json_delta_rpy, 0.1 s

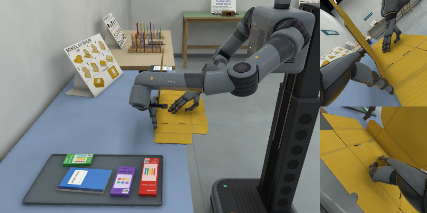R 399 3 846, -9 -2 -100, 97 22 -9, 52, tips 44 82 85, 33 143 96, 6 158 95, -22 145 96. L 599 186 912, -2 -25 -97, 7 97 -25, 96, tips 43 3 122, 34 -145 93, 6 -153 102, -22 -144 97. Base. Camera 548 1212 1470, 1 -90 -44, -100 -1 0

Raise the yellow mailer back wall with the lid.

{"right": {"grip": 0.38, "index": {"index_x": 0.0, "index_y": 1.0, "index_z": -0.5}, "ring": {"ring_x": 0.0, "ring_y": 1.0, "ring_z": -1.0}}, "left": {"position": {"x": -2.6, "y": 0.3, "z": -0.6}, "rotation": {"roll": 0.1, "pitch": 2.4, "yaw": 1.3}, "thumb": {"thumb_x": -0.2, "thumb_y": 7.4, "thumb_z": 0.1}, "index": {"index_x": -0.5, "index_y": 2.0, "index_z": 2.1}}}
